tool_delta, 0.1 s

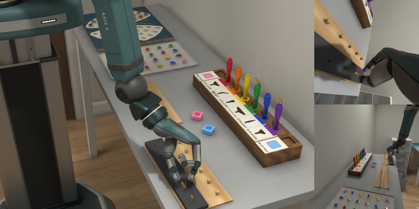R 58 692 756, 3 84 -55, 100 -5 -2, 6, tips 15 32 124, 15 62 125, 7 43 74. Base. Camera 747, 0 55 84, 100 1 0

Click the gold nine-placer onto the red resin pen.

R509499515500500500499t500499500i500500500m500500500 B500500500
